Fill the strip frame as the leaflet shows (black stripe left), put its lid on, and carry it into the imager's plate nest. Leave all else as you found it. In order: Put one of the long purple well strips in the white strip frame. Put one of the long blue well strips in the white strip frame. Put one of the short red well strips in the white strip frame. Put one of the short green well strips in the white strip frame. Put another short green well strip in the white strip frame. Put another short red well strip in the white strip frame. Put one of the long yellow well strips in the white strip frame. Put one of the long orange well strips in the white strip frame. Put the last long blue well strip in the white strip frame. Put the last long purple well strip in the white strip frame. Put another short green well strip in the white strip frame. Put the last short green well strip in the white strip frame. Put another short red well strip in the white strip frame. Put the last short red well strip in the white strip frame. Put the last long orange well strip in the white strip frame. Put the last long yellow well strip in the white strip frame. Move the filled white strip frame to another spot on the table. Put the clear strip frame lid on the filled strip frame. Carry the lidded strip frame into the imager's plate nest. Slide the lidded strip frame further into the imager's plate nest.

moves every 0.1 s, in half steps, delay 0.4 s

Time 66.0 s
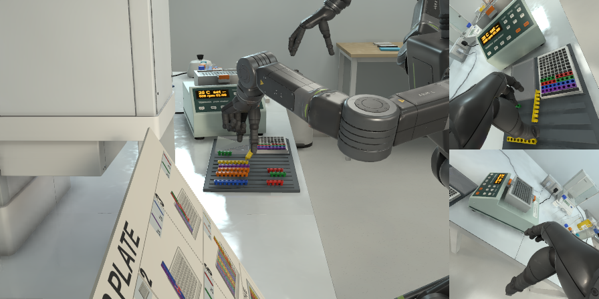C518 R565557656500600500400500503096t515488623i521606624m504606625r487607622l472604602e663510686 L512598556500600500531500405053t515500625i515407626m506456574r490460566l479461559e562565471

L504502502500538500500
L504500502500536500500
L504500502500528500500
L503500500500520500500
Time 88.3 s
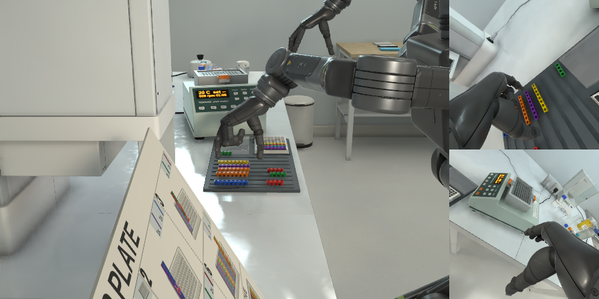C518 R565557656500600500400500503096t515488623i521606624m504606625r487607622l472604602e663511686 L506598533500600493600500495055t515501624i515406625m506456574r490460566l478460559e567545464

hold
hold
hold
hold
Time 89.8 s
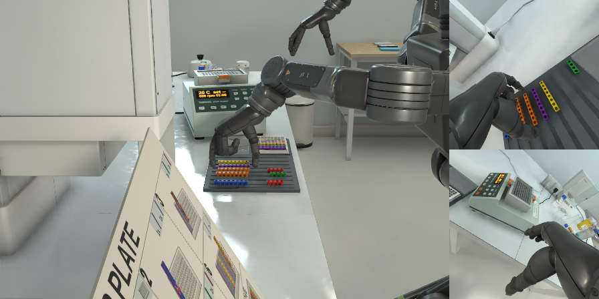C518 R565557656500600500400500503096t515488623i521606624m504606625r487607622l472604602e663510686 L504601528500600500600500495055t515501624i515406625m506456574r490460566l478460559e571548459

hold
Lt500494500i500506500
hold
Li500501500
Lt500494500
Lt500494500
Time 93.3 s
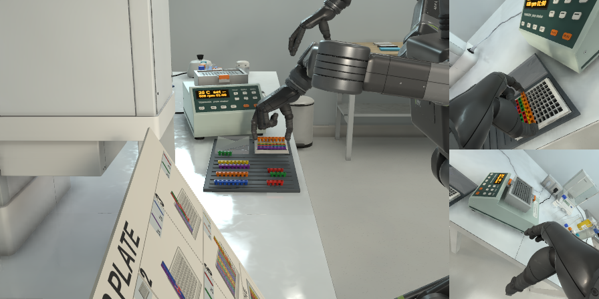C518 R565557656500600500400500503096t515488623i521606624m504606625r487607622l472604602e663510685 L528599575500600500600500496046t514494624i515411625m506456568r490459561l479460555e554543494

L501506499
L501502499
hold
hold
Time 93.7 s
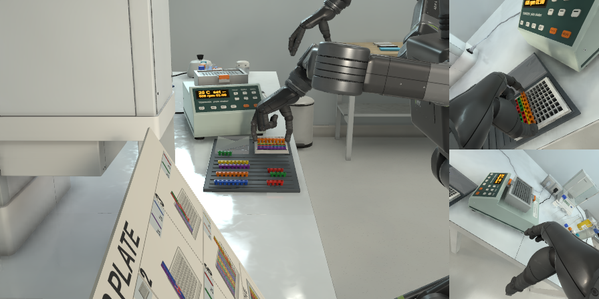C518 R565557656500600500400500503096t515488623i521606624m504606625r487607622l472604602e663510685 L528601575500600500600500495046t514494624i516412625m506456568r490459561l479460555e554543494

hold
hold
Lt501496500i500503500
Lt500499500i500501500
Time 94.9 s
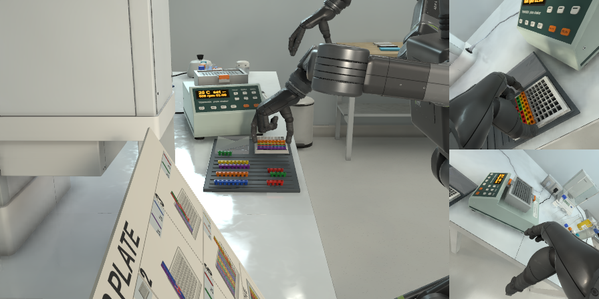C518 R565557656500600500400500503096t515488623i521606624m504606625r487607622l472604602e663510685 L529601575500600500600500495049t514496624i516410625m506456568r490459561l479460555e554544494

Lm500500503r500500502l500500502
L500490500r500500502
L500484497m500500501r500500502l500500501
L493478484m500500501
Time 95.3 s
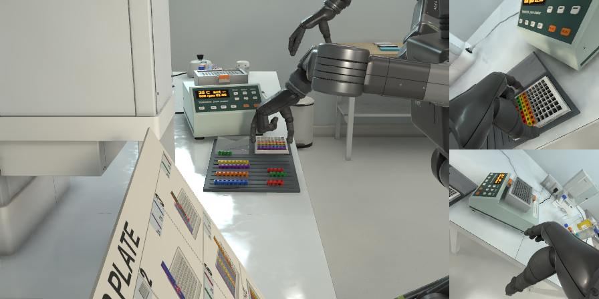C518 R565557656500600500400500503096t515488623i521606624m504606625r487607622l472604602e663510685 L529601575500600500600500495054t515500624i516406625m506457572r490460563l478461557e554544494

L488480464
L475486438e519494441
L469494417e526498426
L461498403e534504413
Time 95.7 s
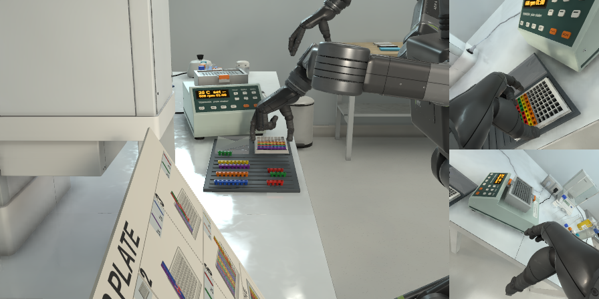C518 R565557656500600500400500503096t515488623i521606624m504606625r487607622l472604602e663510685 L528600575500600500600500495055t515501624i516406625m506457574r490460565l478461559e554543494

L461500397e540508411
L459500395
L458500394
L457498395500498500500
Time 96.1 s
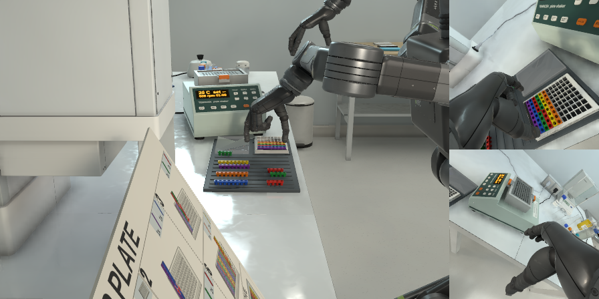C518 R565557656500600500400500503096t515488623i521606624m504606625r487607622l472604602e663510685 L523598562500600500600500495055t515501624i516406625m506457574r490460566l478461559e557542484

L458498394
L458498394e549510441
L459500395e548506446
L461500403
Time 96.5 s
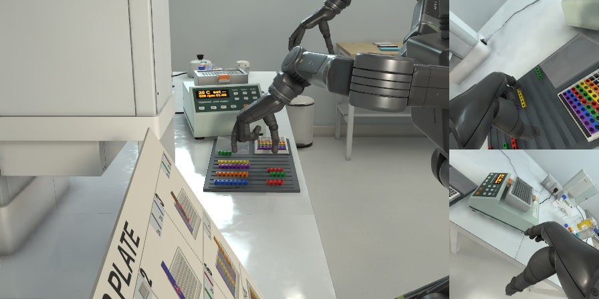C518 R565557656500600500400500503096t515488623i521606624m504606625r487607622l472604602e663511686 L515598542500600500600500495055t515501624i516406625m506457574r490460566l478461559e565545467

L465502413
L474504434
L482508454
L491508476
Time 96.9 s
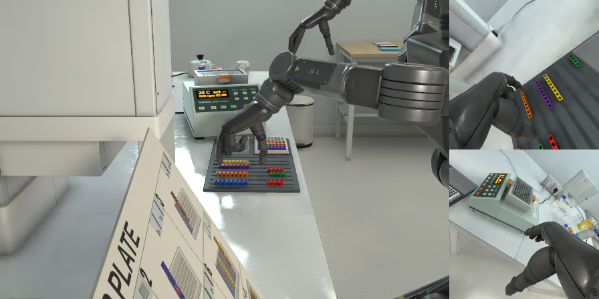C518 R565557656500600500400500503096t515488623i521606624m504606625r487607622l472604602e663510686 L507598522500600500600500495055t515501624i516406625m506457574r490460566l478461559e575547455

hold
L501498499
hold
hold
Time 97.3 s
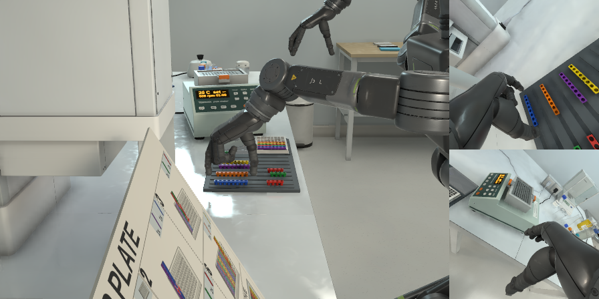C518 R565557656500600500400500503096t515488623i521606624m504606625r487607622l472604602e663510686 L502599510500600500600500495055t515501624i516406625m506457574r490460566l478461559e580549450

hold
L503514500
L503528500
L503526500
hold
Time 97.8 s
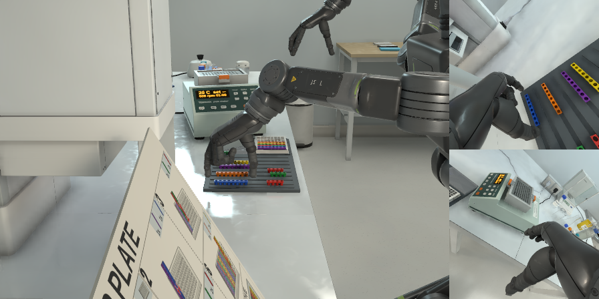C518 R565557656500600500400500503096t515488623i521606624m504606625r487607622l472604602e663510686 L502600509500600500600500495055t515501624i516406625m506457574r490460566l478461559e580549450

hold
hold
Lt500494500i499506500
hold
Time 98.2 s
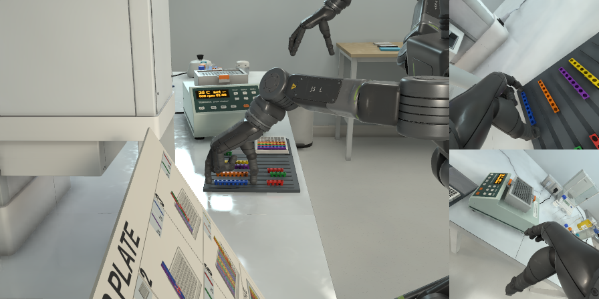C518 R565557656500600500400500503096t515488623i521606624m504606625r487607622l472604602e663510686 L502604509500600500600500495055t515501624i516406625m506457574r490460566l478461559e580551449

hold
Lt500494500i500505500
Lt500494500
Lt500499500i500501500
Lt501495500i501505500m500500499r500500499l501500499
Lm500500497r500500497l501499498
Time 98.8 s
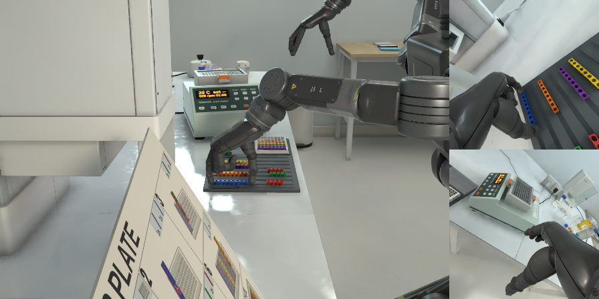C518 R565557656500600500400500503096t515488623i521606624m504606625r487607622l472604602e663510686 L502604510500600500600500495048t515497624i515411625m506457574r490460566l478461559e580551450

L501492499t501494500l501500497
L501478499i500505500m500500497r500500497l500500498
L505466511m500500497r500499498l500499498
L514462536r500499498e488474514
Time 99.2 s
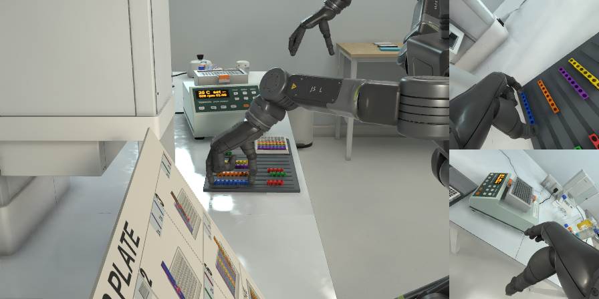C518 R565557656500600500400500503096t515488623i521606624m504606625r487607622l472604602e663510686 L502604510500600500600500495047t515496624i515413625m506457574r490460565l479461559e580551450

L526472566
L537484592
L542496606
L543498610
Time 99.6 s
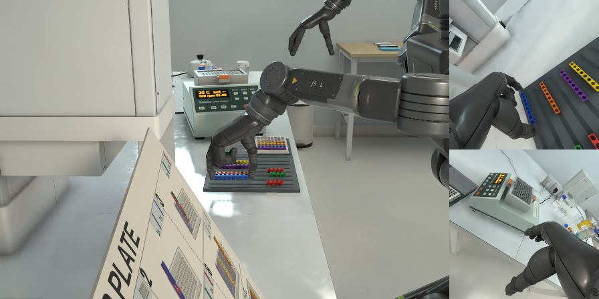C518 R565557656500600500400500503096t515488623i521606624m504606625r487607622l472604602e663510686 L503600511500600500600500496046t515495624i515413625m506456570r490459562l479460556e580550450

L545498609e448484565
L545498609e450482569
L545498609e451480576
L545498609
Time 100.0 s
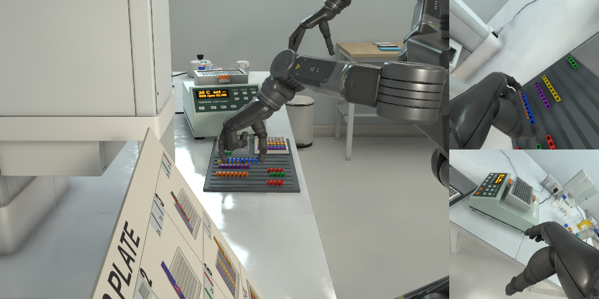C518 R565557656500600500400500503096t515488623i521606624m504606625r487607622l472604602e663510686 L509597528500600500600500496046t515495624i515413625m506457569r490459561l479460555e574546456

L543500607
L543500607
L541500599e466492595
L536500585e476488583
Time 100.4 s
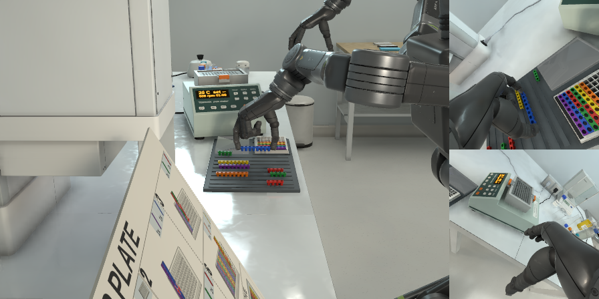C518 R565557656500600500400500503096t515488623i521606624m504606625r487607622l472604602e663510685 L518597550500600500600500496046t515495624i515413625m506457569r490459561l479460555e564543469

L525504559e484498559
L517512533e490506536
L508514512
L501506501t499494501m500500499
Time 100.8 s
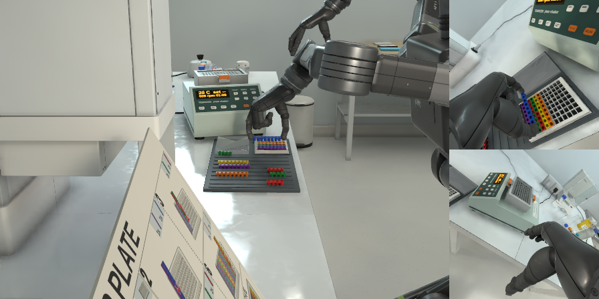C518 R565557657500600500400500503096t515488623i521606624m504606625r487607622l472604602e663510685 L526597570500600500600500496046t515495624i515413625m506457569r490459561l479460555e556542488

hold
hold
hold
L501500499
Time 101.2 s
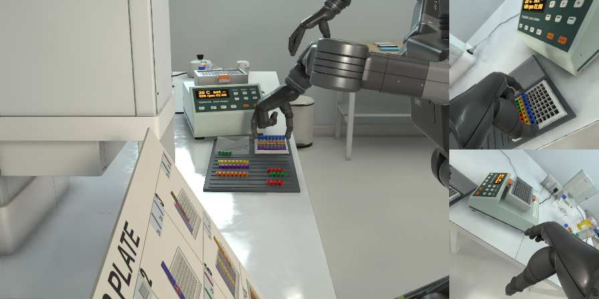C518 R565557656500600500400500503096t515488623i521606624m504606625r487607622l472604602e663510685 L529600577500600500600500496046t515495624i515413625m506457569r490459561l479460555e554542496

L500504497
L500508497
L500508497
L501506499
hold
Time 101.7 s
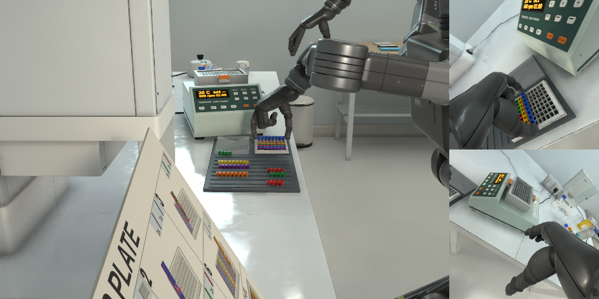C518 R565557656500600500400500503096t515488623i521606624m504606625r487607622l472604602e663510685 L528600577500600500600500495046t514495625i515413625m506457568r490459561l479460555e553542496

hold
hold
Lt501497500i500503500
Lt501500500i500501500
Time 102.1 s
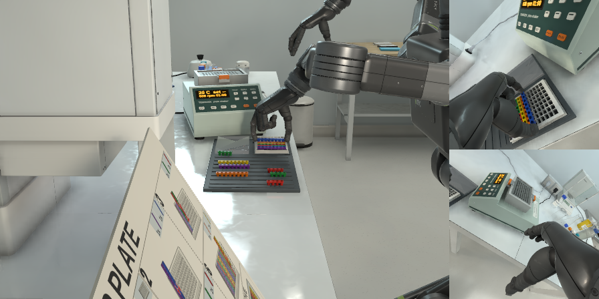C518 R565557656500600500400500503096t515488623i521606624m504606625r487607622l472604602e663510685 L528601577500600500600500495046t514495625i515413625m506457568r490459561l479460555e553543496

Lt500501500i500499500
Lt500502500i500498500
Lt499502500i500497500
Lt500503500i500497500
Lt500503500i500495500m500500502r500500501l500501501
Lm500500504r500500502l500501502
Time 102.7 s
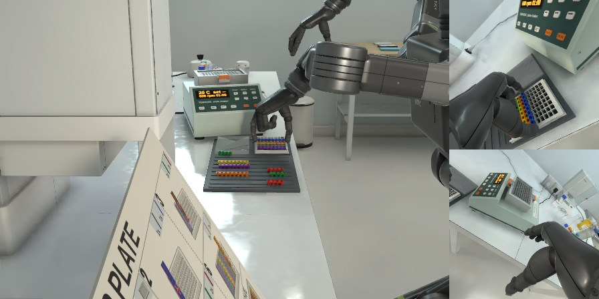C518 R565557656500600500400500503096t515488623i521606624m504606625r487607622l472604602e663510685 L528601577500600500600500495047t515496625i515412625m506457568r490459561l479460555e553543496

Lm500500505r500501503l500501503
Lr500501503
L501494499m500500502r500500502
L501486499m500500501r500500502l501500501
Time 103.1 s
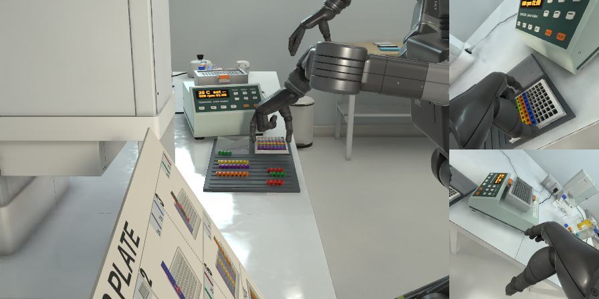C518 R565557656500600500400500503096t515488623i521606624m504606625r487607622l472604602e663510685 L528601577500600500600500495052t514499625i515408625m506457568r490459561l479460555e553543496

L496480493m500500501
L488480476
L475484453l500500501
L463490431
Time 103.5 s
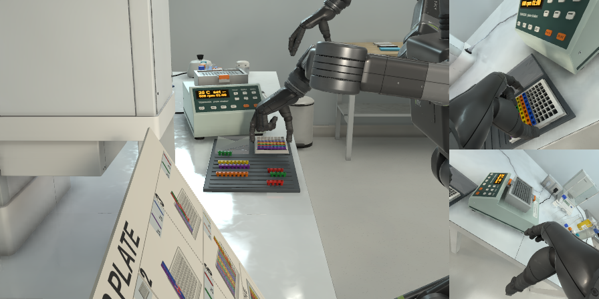C518 R565557656500600500400500503096t515488623i521606624m504606625r487607622l472604602e663510685 L528601577500600500600500495054t514500625i515406625m506457573r490460565l478461558e553543496

L452496414e524504426
L446500405e529504420
L445500401e534506422
L444500399e535512426
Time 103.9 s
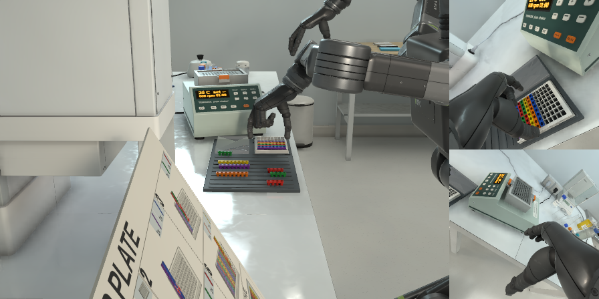C518 R565557657500600500400500503096t515488623i521606624m504606625r487607622l472604602e663510685 L526598573500600500600500495054t514500625i515406625m506457574r490460566l479461559e554542492

L446500402e535512435
L450500409e531512446
L460502425e525508460
L472508444
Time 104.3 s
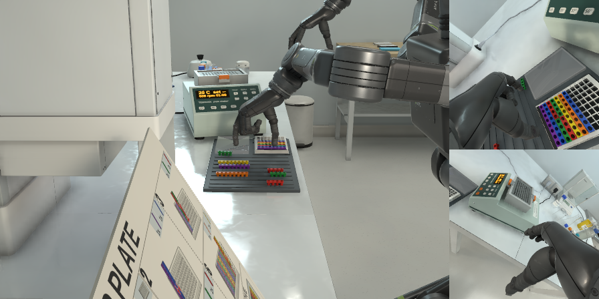C518 R565557656500600500400500503096t515488623i521606624m504606625r487607622l472604602e663510685 L516598556500600500600500495054t514500625i515406625m506457574r490460566l479461560e560543477

L483508467
L492504483
hold
hold
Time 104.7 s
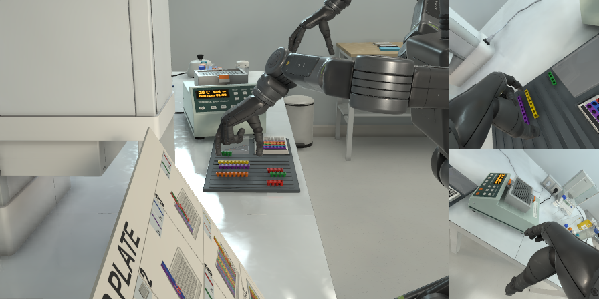C518 R565557656500600500400500503096t515488623i521606624m504606625r487607622l472604602e663510686 L506598538500600500600500495054t514500625i515406625m506457574r490460566l479461560e566545466

hold
L503504500
L504510499
L504518499
L501520499
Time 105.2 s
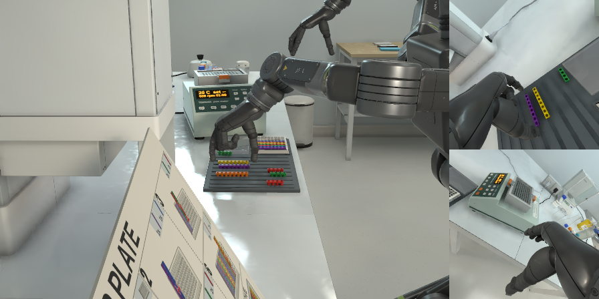C518 R565557656500600500400500503096t515488623i521606624m504606625r487607622l472604602e663511685 L504600534500600500600500495054t514500625i515406625m506457574r490460566l479461560e568547463

L501514499
hold
hold
Lt500498500i500504501
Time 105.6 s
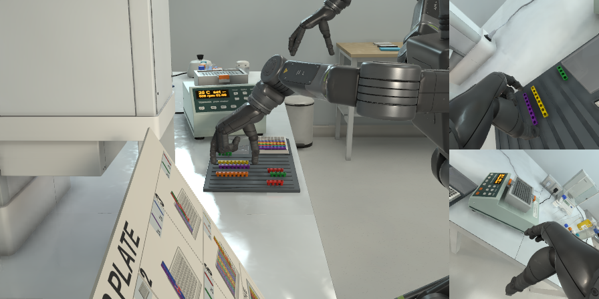C518 R565557656500600500400500503096t515488623i521606624m504606625r487607622l472604602e663511685 L504602534500600500600500495054t514500625i515406625m506457574r490460566l479461560e568548463

Lt500493500i500507501
Lt500491500i500506500
Lt501496500
Lt501496500i500503500
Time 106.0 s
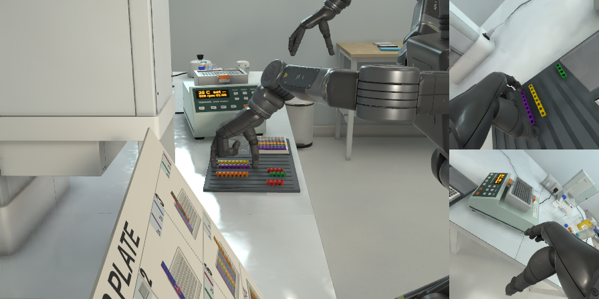C518 R565557656500600500400500503096t515488623i521606624m504606625r487607622l472604602e663511685 L504604534500600500600500495054t514500625i515406625m506457574r490460566l479461560e567549463

Lt501497500m500500499r500500499l500500499
L500498500t501496500m500500497r500500497l500500497
L500484500t501495500i501504500
L503470503t500495500m500500497r500500497
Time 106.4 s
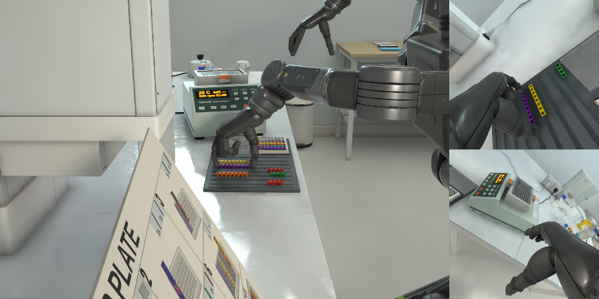C518 R565557656500600500400500503096t515488623i521606624m504606625r487607622l472604602e663511685 L504604534500600500600500495047t514496624i515411625m506457574r490460566l479461560e567549463

L513462523m500500497r500499498l501499498
L528466548i500505500r500499498
L543478578e472478549
L554492595e464482564
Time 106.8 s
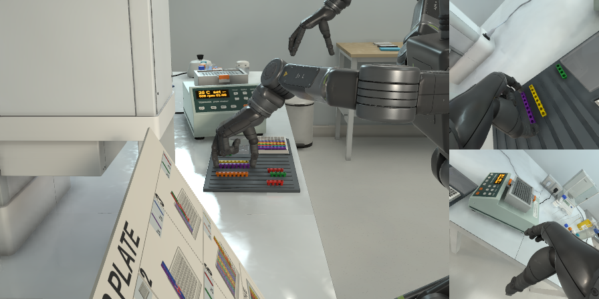C518 R565557656500600500400500503096t515488623i521606624m504606625r487607622l472604602e663511685 L504602534500600500600500495046t515495624i515412625m506457571r490460563l478461557e567548463

L559498607e461482575
L559498607e461486586
L559498604e465486588
L559500601
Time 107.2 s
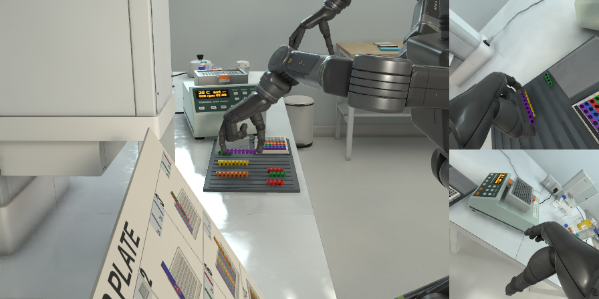C518 R565557656500600500400500503096t515488623i521606624m504606625r487607622l472604602e663511685 L510597545500600500600500495046t515495624i515412625m506457569r490459561l479460555e565545468

L552500588
L542502573
L525508545
L515512522
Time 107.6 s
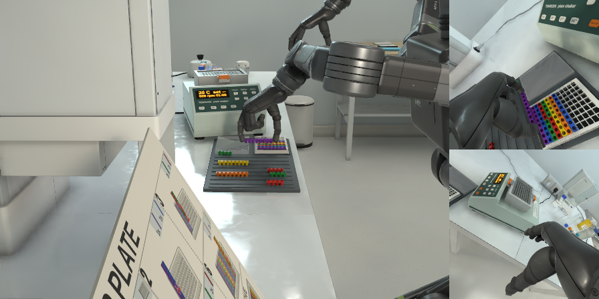C518 R565557657500600500400500503096t515488623i521606624m504606625r487607622l472604602e662510685 L521597566500600500600500496046t515495624i515412625m506457569r490459561l479460555e557542483

L505510506
L503504500
hold
hold
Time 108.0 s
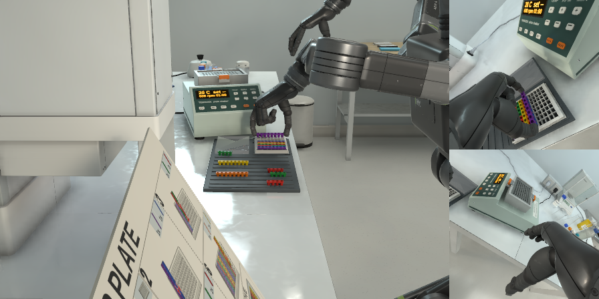C518 R565557657500600500400500503096t515488623i521606624m504606625r487607622l472604602e663510685 L528598579500600500600500496046t515495624i515412625m506457569r490459561l479460555e553542497

L501500499
L501504499500500497500
L501508499
L500508497
L500506497
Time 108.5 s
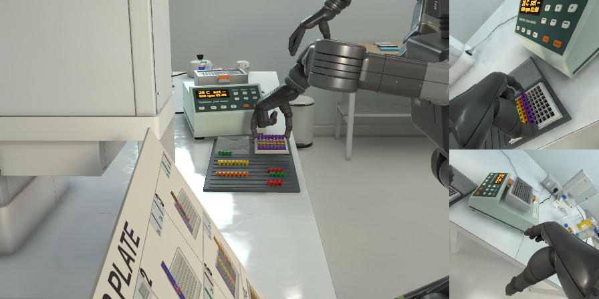C518 R565557656500600500400500503096t515488623i521606624m504606625r487607622l472604602e663510685 L529600579500600500600500495046t515495624i515412625m506457569r490459561l479460555e553543498

hold
hold
hold
hold
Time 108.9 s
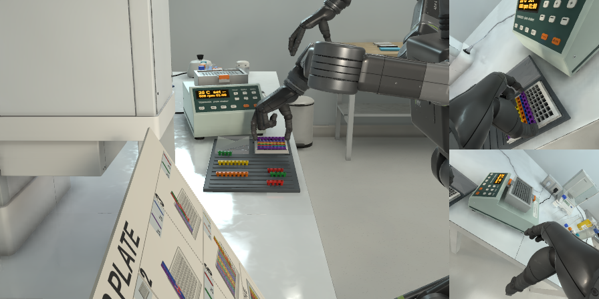C518 R565557656500600500400500503096t515488623i521606624m504606625r487607622l472604602e663510685 L529601579501600500600499495046t515495624i515412625m506457569r490459561l479460555e553544498

hold
L502498496
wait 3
Lt500497500i500503500
Lt500499500i500501500
Lt500501500i500499500
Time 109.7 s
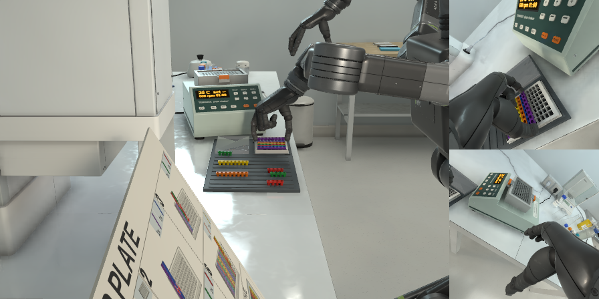C518 R565557656500600500400500503096t515488623i521606624m504606625r487607622l472604602e663510685 L529601579501600500600499495046t515495624i515412625m506457569r490459561l479460555e553544498

Lt500501500i500499500
Lt500502500i500498500
Lt500503500i500497500
Lt500504500i500495500m500500501r500500501l500500501
Lm500500503r500500502l500500502
Li500498500m500500504r500501503l500501503
Lm500500504r500501503
L501496499r500500502
